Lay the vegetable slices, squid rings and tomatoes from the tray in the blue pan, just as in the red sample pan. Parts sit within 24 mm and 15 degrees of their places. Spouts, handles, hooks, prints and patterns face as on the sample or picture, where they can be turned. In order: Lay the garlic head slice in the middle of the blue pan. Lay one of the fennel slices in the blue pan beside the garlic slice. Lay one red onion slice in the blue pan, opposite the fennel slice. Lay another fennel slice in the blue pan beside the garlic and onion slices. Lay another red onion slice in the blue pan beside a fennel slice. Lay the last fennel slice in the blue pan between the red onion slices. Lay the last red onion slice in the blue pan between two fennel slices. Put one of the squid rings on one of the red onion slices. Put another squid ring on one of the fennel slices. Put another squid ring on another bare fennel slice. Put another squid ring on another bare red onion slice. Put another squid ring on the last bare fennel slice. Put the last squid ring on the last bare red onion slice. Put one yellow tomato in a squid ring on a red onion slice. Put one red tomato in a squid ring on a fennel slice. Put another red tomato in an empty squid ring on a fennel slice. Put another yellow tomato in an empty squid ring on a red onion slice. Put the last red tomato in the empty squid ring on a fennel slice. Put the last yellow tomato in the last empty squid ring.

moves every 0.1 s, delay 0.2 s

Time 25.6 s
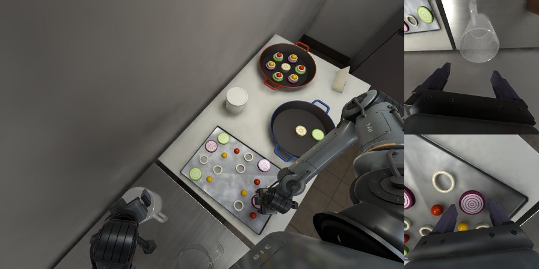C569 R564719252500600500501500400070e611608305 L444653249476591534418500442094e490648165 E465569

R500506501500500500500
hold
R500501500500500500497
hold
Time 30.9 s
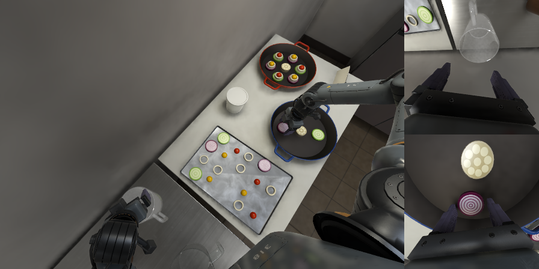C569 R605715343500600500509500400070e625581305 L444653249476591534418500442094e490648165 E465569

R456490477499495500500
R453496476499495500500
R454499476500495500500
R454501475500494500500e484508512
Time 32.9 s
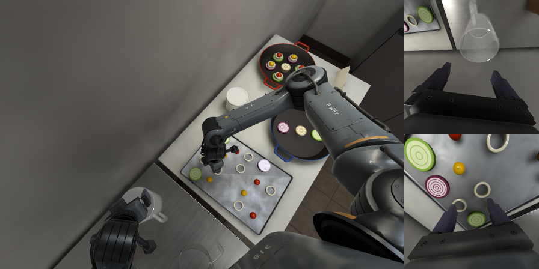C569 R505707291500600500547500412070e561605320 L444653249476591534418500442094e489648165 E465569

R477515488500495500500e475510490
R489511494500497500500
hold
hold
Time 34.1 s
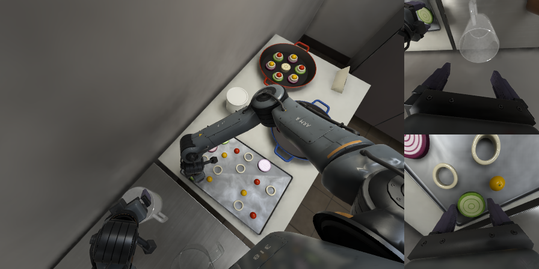C569 R492721283500600500554500416070e549613313 L444653249476591534418500442094e490648165 E465569

hold
R500500500500500500497
R500500500
R500500500500500500497
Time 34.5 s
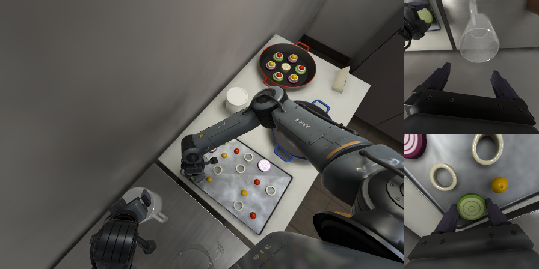C569 R492722283500600500554500416064e549614313 L444653249476591534418500442094e490648165 E465569

R500500500500500500497
hold
R500500500500500500497
hold
R500498500500500500497
R501488500
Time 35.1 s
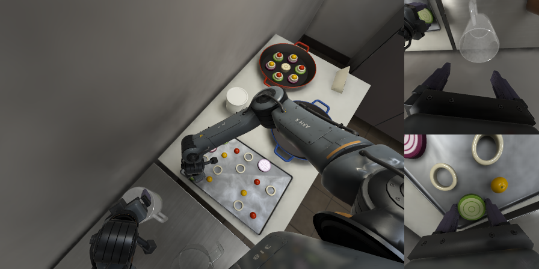C569 R492722283500600500554500416061e549614313 L444653249476591534418500442094e490648165 E465569

R504477502
R518470507
R533468511500499499500e532478518
R545478514500498499497e542479516
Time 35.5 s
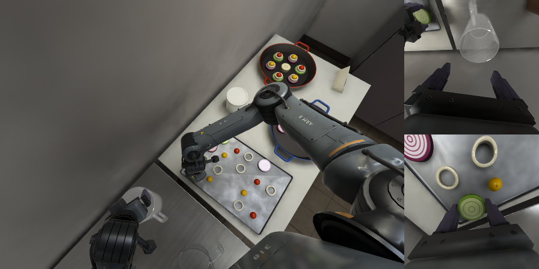C569 R495713284499600500554501416060e554610316 L444653249476591534418500442094e490648165 E465569

R550490516500498500500e550483511
R553497516e554485506
R553499517500498500500e554484501
R553500517e554483497
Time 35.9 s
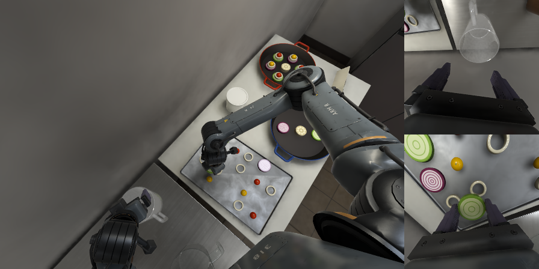C569 R516707291500600500556500417060e575602321 L444653249476591534418500442094e490648165 E465569

R553501517499498500500e553482493
R553501517e551480490
R553500517500499500500e548480486
R552500517500498500500
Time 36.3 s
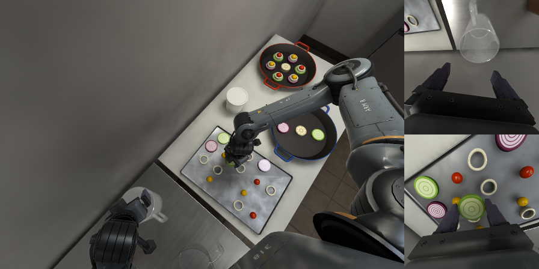C569 R540707299500600500558500419060e598593319 L444653249476591534418500442094e490648165 E465569

R552500516
R552500517500499500500
R553500517501498500500
R553500517
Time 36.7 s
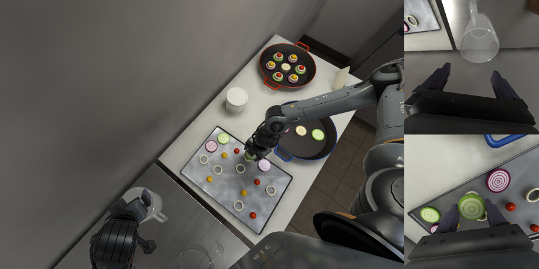C569 R563707306500600499560500420060e617585310 L444654249476591534418500442094e490648165 E465569

R553501517500499500500
R552500517500498500500
R552500517500498500500
R552501517
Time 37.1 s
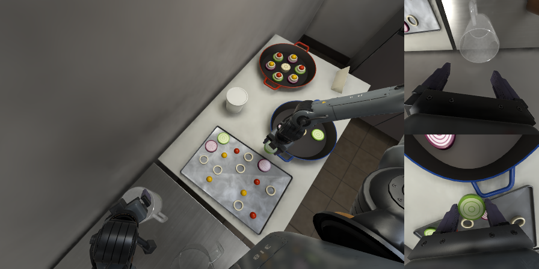C569 R587707314500600500563500422060e630577301 L444653249476591534418500442094e490648165 E465569

R550502517500499500500
R543504514500498499500
R532505510500498499500
R517504505500499500500
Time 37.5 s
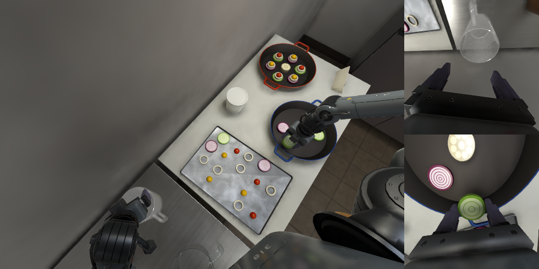C569 R608708321500600500564500423060e635573296 L444654249476591534418500442094e490648165 E465569

hold
hold
hold
R500514501
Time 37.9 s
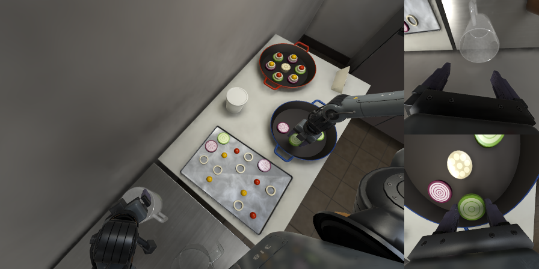C569 R613709323500600500565500424060e635573296 L444653249476591534418500442094e490648165 E465569

R501526501
R500527500
R500521501
R500514500
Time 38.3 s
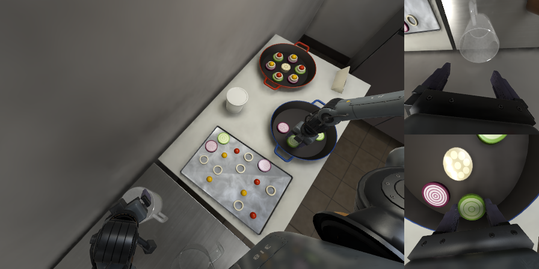C569 R613718323500600500565500424060e631578300 L444653249476591534418500442094e490648165 E465569

R500507500500500500510
R501502500
hold
hold
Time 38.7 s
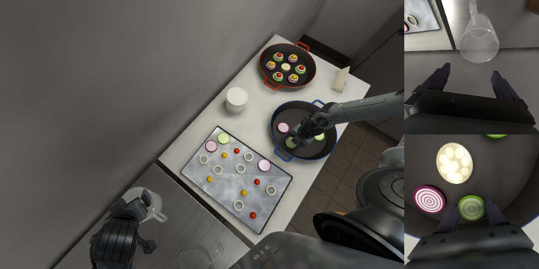C569 R613722323500600500565500424060e628581301 L444653249476591534418500442094e490648165 E465569

hold
hold
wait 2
R499488499
R496476497500499500500
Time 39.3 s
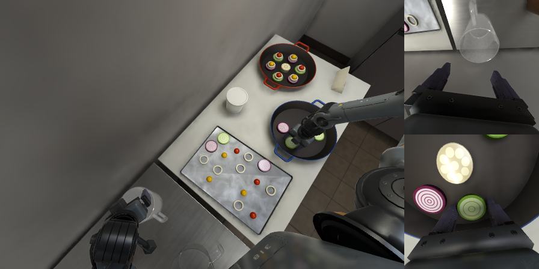C569 R613722323500600500565500424070e629581301 L444654249476591534418500442094e490648165 E465569

R487471490500497500500
R474473480500496500500
R465481473500495500500
R461490471500494500500
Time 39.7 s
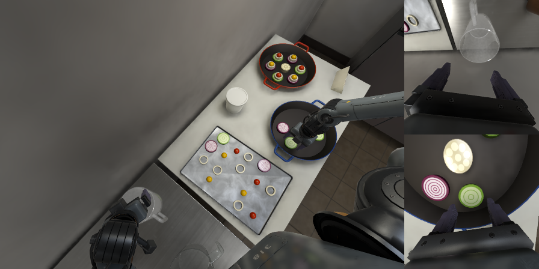C569 R607710318500600500568500426070e634574296 L444654249476591534418500442094e490648165 E465569

R460497469500494500500
R460500469500495500500
R460503469500495500500e485515515
R461506471500495500500e481516519
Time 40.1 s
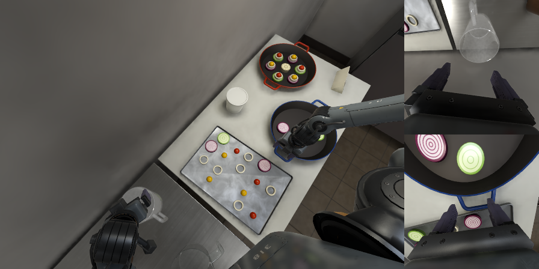C569 R589707305500600500574500433070e632576298 L444654249476591534418500442094e490648165 E465569

R470511478500495500500
R481515483499495500500
R490511491
hold
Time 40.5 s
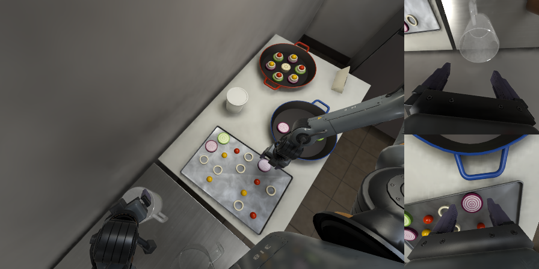C569 R576712294500600500579500439070e624583305 L444653249476591534418500442094e490648165 E465569

hold
hold
R500510500
R500518500500499500500
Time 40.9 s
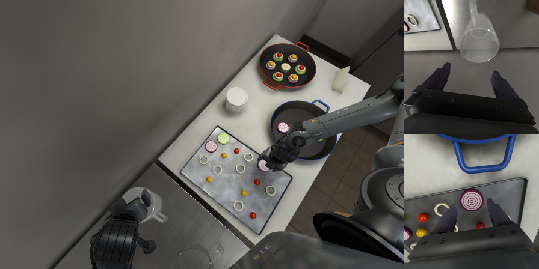C569 R575713294500600500579500439070e623584306 L444653249476591534418500442094e490648165 E465569

R500519500
R501515500500500500497
R501510500
R500506500
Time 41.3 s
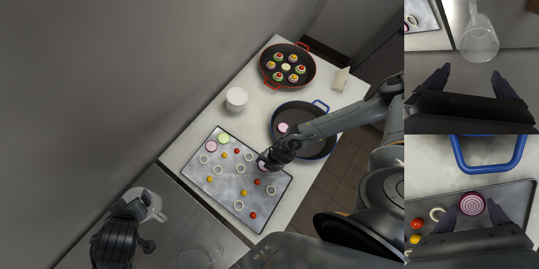C569 R575720294500600500580500440070e619589308 L444653249476591534418500442094e490648165 E465569

hold
R500500500500500500497
hold
R500500500500500500497
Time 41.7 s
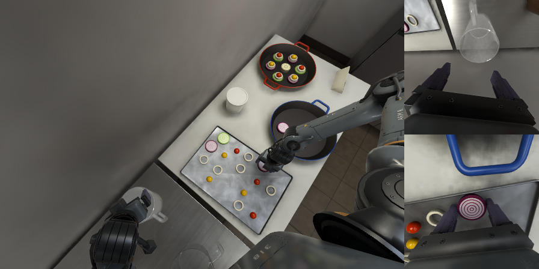C569 R575722294500600500580500439064e618590308 L444653249476591534418500442094e490648165 E465569

hold
R500500500500500500497
hold
R500500500500500500497
hold
R500498500500500500497
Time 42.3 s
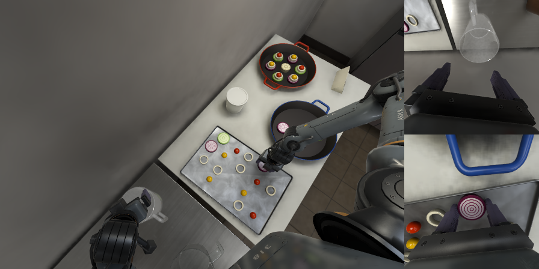C569 R575722294500600500580500439061e618590308 L444653249476591534418500442094e490648165 E465569

R500488500
R503476503
R515469514501499500497
R526468524500497500500
R535478531500496500500
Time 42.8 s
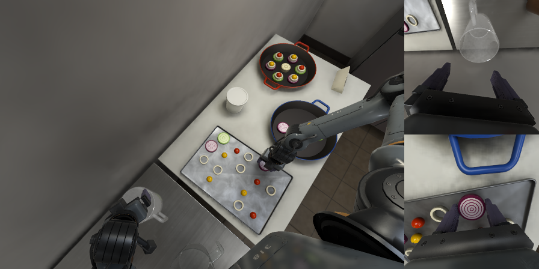C569 R577715295500600500580500440060e625583305 L444653249476591534418500442094e490648165 E465569

R539490535500497501500
R541496537500497500500
R541499538500497500500
R540500538500497500500
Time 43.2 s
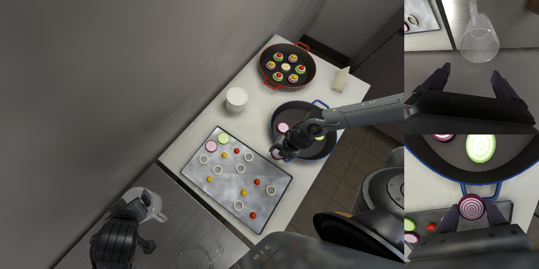C569 R592707309500600500583500444060e634574297 L444653249476591534418500442094e490648165 E465569

R541500537500496500500
R541500538500496500500
R542500537500497500500
R541500537501497500500
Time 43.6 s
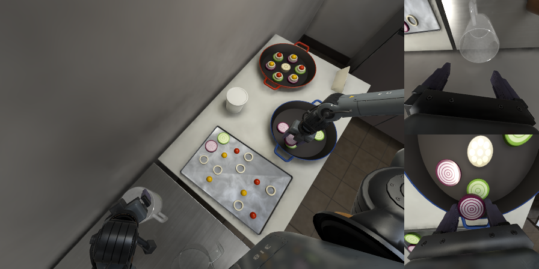C569 R610707326499600500586500449060e634572296 L444653249476591534418500442094e490648165 E465569

R541500537501497499500
R540501538500497499500
R539501537500497500500
R533503531500496500500e482515516
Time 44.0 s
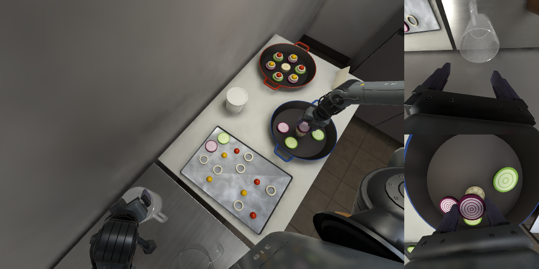C569 R629707343500600500588500453060e631576300 L444653249476591534418500442094e490648165 E465569

R526506523501497499500
R513504514501498499500
hold
hold
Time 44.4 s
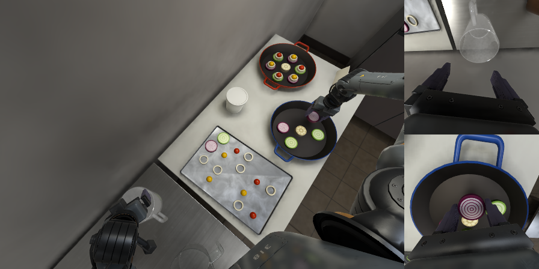C569 R642708355500600500590500457060e624582305 L444653249476591534418500442094e490648165 E465569

R500500500
R500502500
R501514501
R502526502
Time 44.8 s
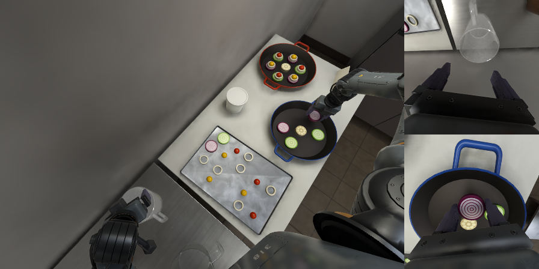C569 R642709355500600500590500457060e624583305 L444653249476591534418500442094e490648165 E465569

R501528501
R500522501
R500514500
R500507500500500500509
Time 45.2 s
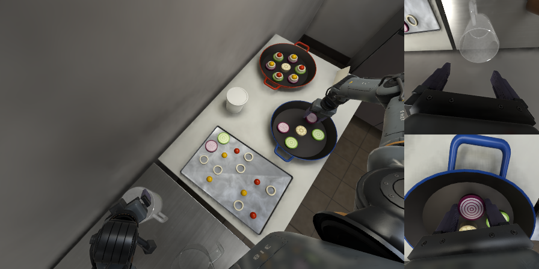C569 R643719356500600500590500457060e617593307 L444653249476591534418500442094e490648165 E465569

R501502500
hold
hold
hold
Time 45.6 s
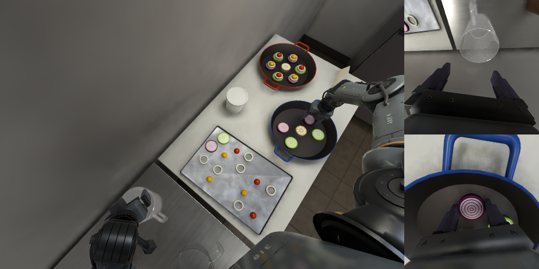C569 R643722355500600500590500457069e616596307 L444653249476591534418500442094e490648165 E465569

hold
R499488500
R496476500
R484470497500499500500
R467472491500498500500
